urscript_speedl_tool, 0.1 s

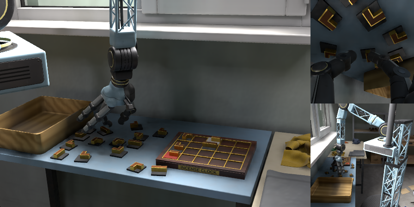R -165 556 1419, -18 92 34, -90 -1 -44, 22, tips 0 -24 176, 30 125 157, 0 22 178, -30 125 157. Camera 624, -1 33 94, 100 3 0

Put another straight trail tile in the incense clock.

speedl(in_tool([-0.101, 0.054, 0.081, -0.07, -0.17, -0.39]), a=5)
rq_move(218)
set_thumb([0.000, 0.000, 0.000])
set_index([0.000, 0.000, 0.000])
set_middle([0.000, 0.000, 0.000])
set_ring([0.000, 0.000, 0.000])
